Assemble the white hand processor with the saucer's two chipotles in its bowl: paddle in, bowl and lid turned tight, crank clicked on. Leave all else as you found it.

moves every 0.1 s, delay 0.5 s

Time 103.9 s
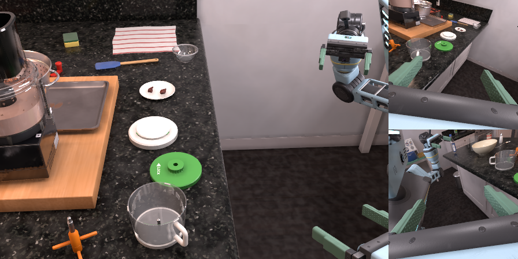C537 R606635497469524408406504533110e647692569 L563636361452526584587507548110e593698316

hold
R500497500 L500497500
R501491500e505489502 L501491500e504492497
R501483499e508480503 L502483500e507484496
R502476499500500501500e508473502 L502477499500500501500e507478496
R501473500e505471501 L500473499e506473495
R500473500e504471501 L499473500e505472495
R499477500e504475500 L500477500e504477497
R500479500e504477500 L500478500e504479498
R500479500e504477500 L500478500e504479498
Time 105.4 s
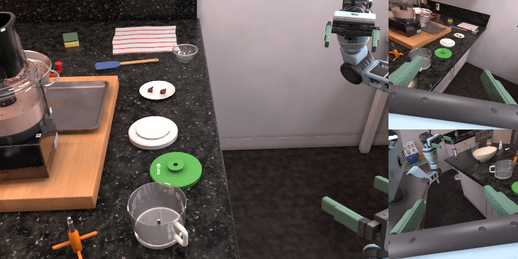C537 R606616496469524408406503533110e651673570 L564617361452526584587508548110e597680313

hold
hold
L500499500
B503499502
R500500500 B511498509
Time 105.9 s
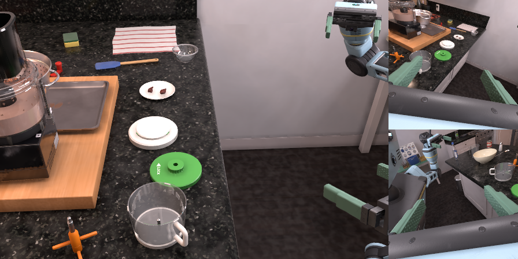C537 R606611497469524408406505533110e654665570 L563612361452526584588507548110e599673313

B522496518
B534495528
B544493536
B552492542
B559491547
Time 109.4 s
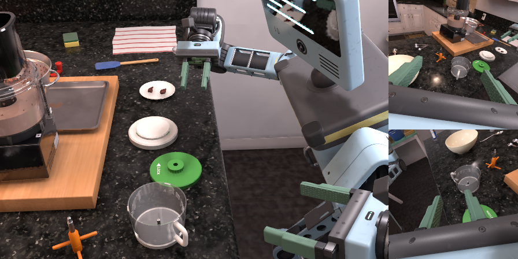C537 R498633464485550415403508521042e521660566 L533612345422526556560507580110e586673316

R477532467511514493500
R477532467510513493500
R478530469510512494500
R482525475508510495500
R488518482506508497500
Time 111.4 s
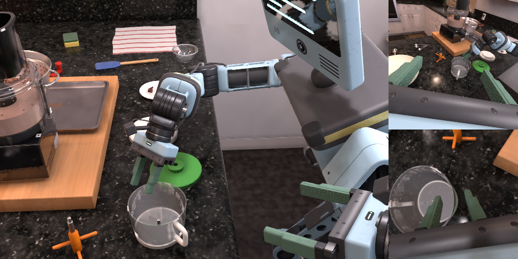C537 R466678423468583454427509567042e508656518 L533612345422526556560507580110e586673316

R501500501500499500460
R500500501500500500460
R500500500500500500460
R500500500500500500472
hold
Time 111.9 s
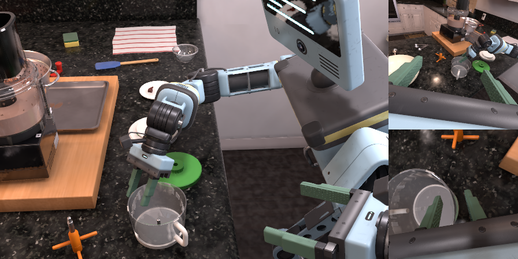C537 R464685419467582454427509567042e509659514 L533612345422526556560507580110e586673316

hold
hold
hold
R500488500 L494510503499499499460
R499475502 L486521506499498498460
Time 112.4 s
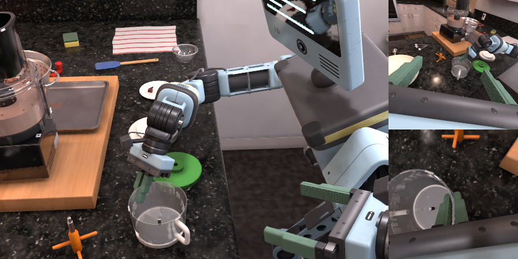C537 R464685419467582454426509567006e509659514 L533612345422526556560507580110e586673316

R499465513 L478532510498497496460
R498465527500501500500 L473539513497497495460
R496471541499503500500 L467539516497496494471
R495481549499503499500 L462534518497495493500
R494486553500503499500 L459530519497495492500
R494487553500503500500 L458527520497494492500
R495488553500503500500 L457525520497494492500
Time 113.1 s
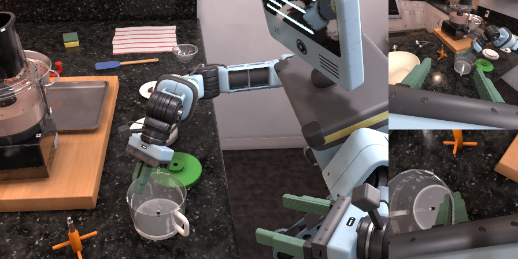C537 R464678420467583454426508567006e508654515 L529618347421528554558506581080e585679318

R496490552500502499500 L458521519498494492500
R496493540500502499500 L467515514498495494500
R497496525 L477510510498496496500
R498498517500501500500 L482508507499497497500
R499498517500501500500 L483507506500497497500
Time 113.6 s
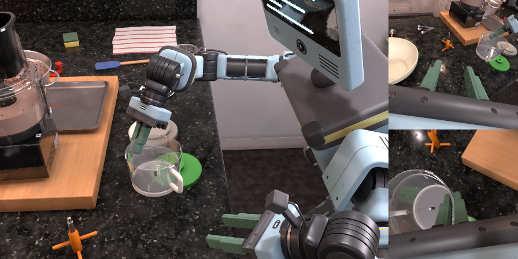C537 R461665447465582455430508571006e509651535 L508638357422543545551504586044e585681319

R499498519 L483507506500497497500e493482498
R498498520499501499500 L480508507499496496500e473504505
R497499521499502499500 L475510510499496496500
R497499522 L473511512498497495500
R498499526500501500500 L469513514498496494500
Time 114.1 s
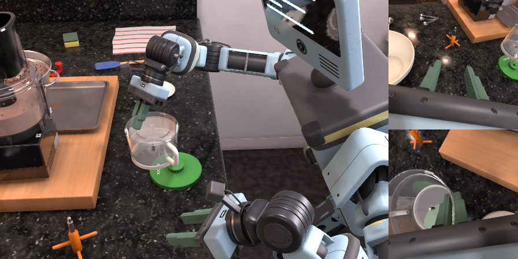C537 R459662466464582457432508573006e513652550 L491647365424553538545502589044e586664314

R497499533500502500500 L462515518498495493500
R496501538 L457518521497494492500
R496502539500502499500 L456518522497494491500
R496503539500502499500 L456518522497494491500
R496503539500502500500 L456518521497493491500
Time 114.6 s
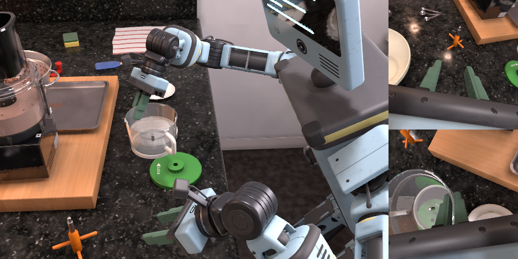C537 R458661475463582457434509574006e516652557 L481651370426558533541500591044e571665317

R497503539499502500500 L456518520497493492500
R497503538499503500500 L457517520497494492500
R496503535 L463515517498495493500
R497502530500502500500 L472512513499496495500
R499501521 L482508507499497497500
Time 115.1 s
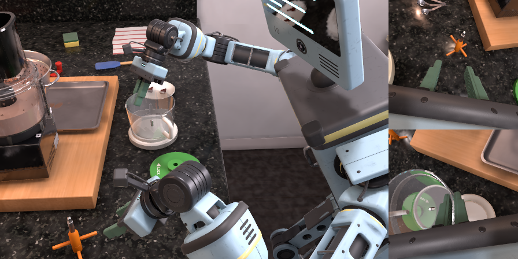C537 R457662494462583459436509576006e523654569 L460660380433570524533499594044e544668333

R500500509
L499501499
R500499499
R500499500
R500506501 L497504503
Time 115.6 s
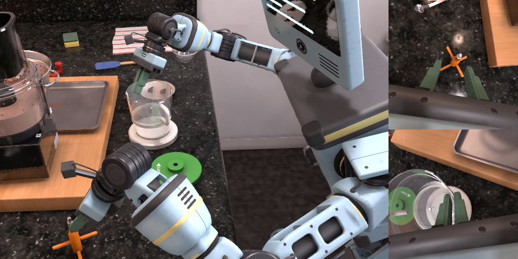C537 R455664515460582460439509579006e531655578 L437669392443581513522500597044e526664352

R501517500 L492510507
R502525500 L488517509
R501527500 L486521506
R501524500 L486521504
R501518500500499500500 L487519502
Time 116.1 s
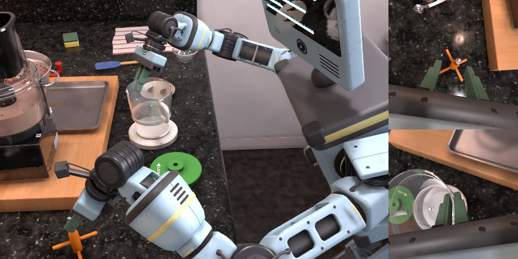C537 R455664518460582460439508579006e532655579 L435670393444582512521500598044e525663354

R501511500 L491513501
L496506501
hold
hold
L501499500500500500460
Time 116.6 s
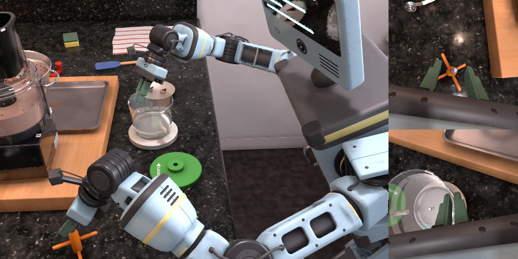C537 R455676518459582460440508579006e535661582 L429679396444582512521500598044e523666359

L500500500500500500460
L500500499500500500460
L500500499500500500472
hold
hold
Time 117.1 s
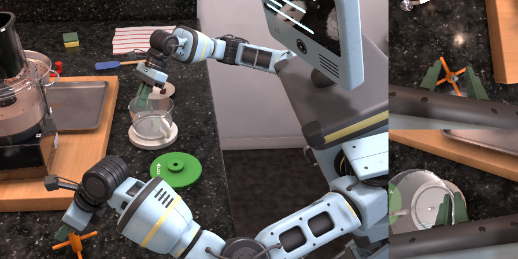C537 R455679518460583460439508579006e535662582 L426682397444582512521500598044e523666360

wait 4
R502503501499503501500
R504506503499507501500
R506506504499512501500
R507506505499515501500 L500500501
R508506505499516501500e509498508
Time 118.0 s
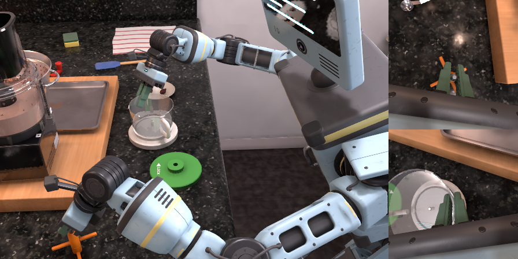C537 R455679518460583460439508579006e535662582 L426682396444582512521500598011e523666360

R509506505499516501500
R508506504500513501500
R506506502500509501500
hold
R502506500499501501500
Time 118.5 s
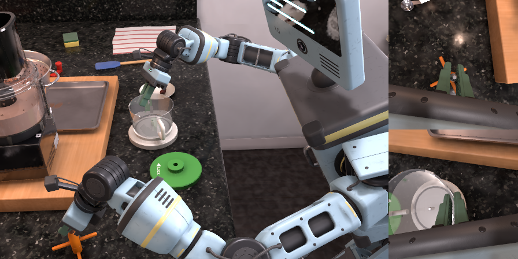C537 R457679520453583469456508590006e537662584 L427682396444582512521500598011e523666360

hold
hold
R501506499500500501524
hold
hold
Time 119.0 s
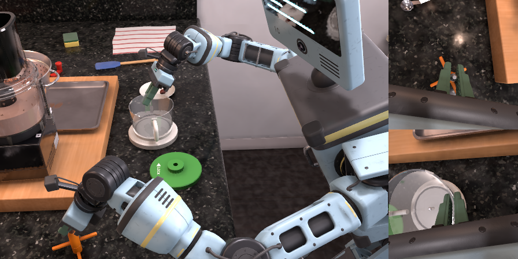C537 R460679522448583479473508596006e539660585 L427682396444582512521500598011e523666360

hold
R500494501 L500494500
R500482501 L500485500
R501468499 L501474500
R503457497501499499500 L504464500
R514460491502497499500 L509459501
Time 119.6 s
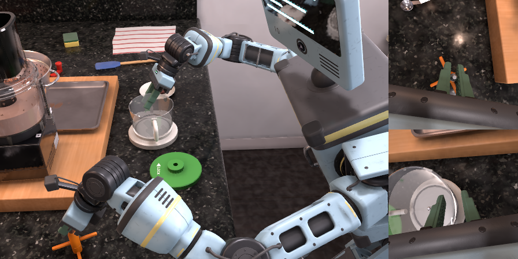C537 R460681522448582479474508596030e539661586 L427682396444582512521500598011e523666360

R531474481503494498500 L517459501
R542488474505492497500 L524461500
R546493471505490496500 L528462500
R546495470505490496500e492489493 L528465500
R545496472505491496500 L526468500
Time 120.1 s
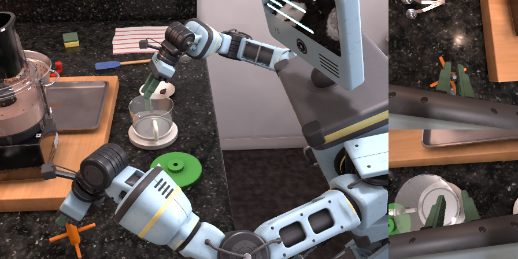C537 R461668521447582478473508596030e537657584 L427672396444582512521500598011e521661361

R538497476504492497500 L521473501
R529498482503494497500 L516480501
R517499489 L509489500
R507500495500498499500
R501501499500499499500
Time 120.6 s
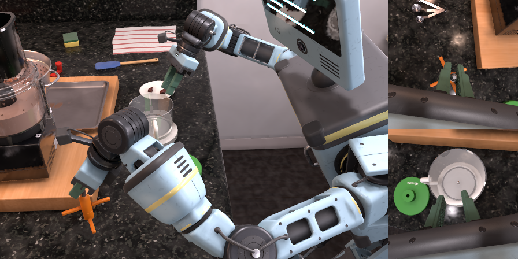C537 R481660508455586478459502591030e533651581 L439651396443582512521501598011e523653357

L500500500
R500500500
hold
B499498501
B499496502
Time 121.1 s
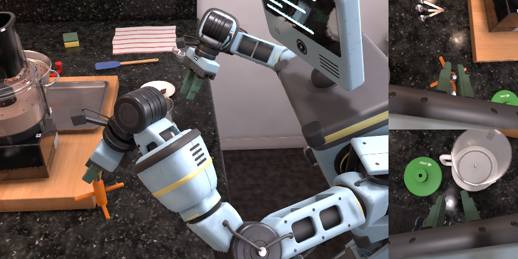C537 R494658500460589478451500587030e529648577 L447642396444582512521500598011e523649355

B499494504
B499491505
B498489506
B498487508
B497485509
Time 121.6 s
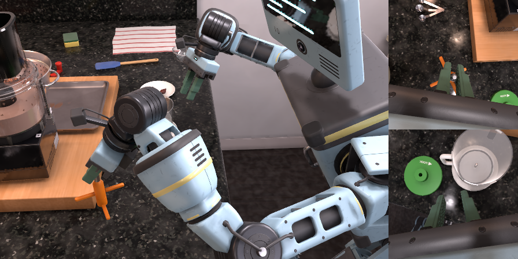C537 R494658500461589478451500587030e529648578 L447642396444582512521500598011e524649355

B497483510
B497482511
B497480512
B496477513
B496475515
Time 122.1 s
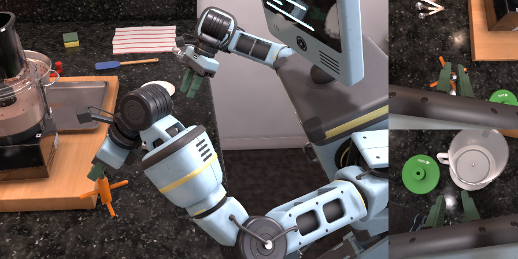C537 R494658503461589477449500586030e527648581 L449642398443582510519500598011e526649359

B496474516
B495473517
B495471517
B495469518
B495468519
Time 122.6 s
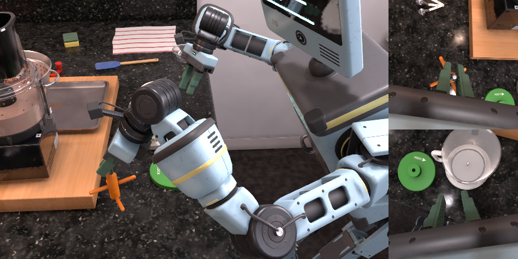C537 R494659508462589476446500584030e524648588 L452642401443582508515500599011e532649365

B495466520
L500500500 B494465521
B494464521
B494463522
B494462523
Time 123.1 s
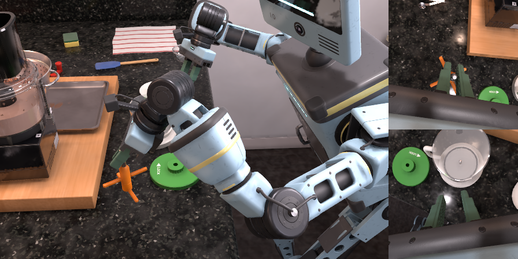C537 R492658516464589473440500580030e517648597 L459642408443582504508500600011e540649376

B494462523
B494461523
B494460524
B494459524
B493459524
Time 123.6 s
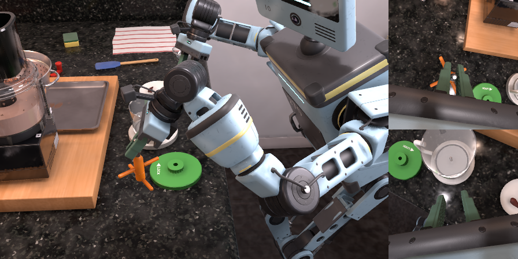C537 R490658526466589470434500575030e509648608 L465642415442582500500500600011e548649390

B493459524
B493459525
B494459525
B494459524
B494459524
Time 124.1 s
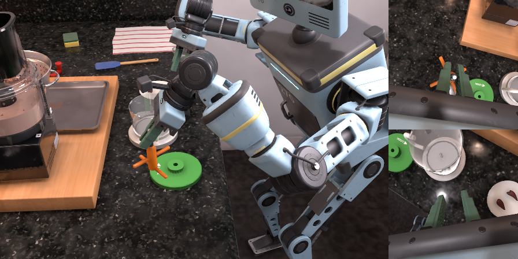C537 R486658537469589467427500569030e498648620 L472642424443582494491500600011e557649406

B493459524
B493460524
B494460524
B494461523
B494462523
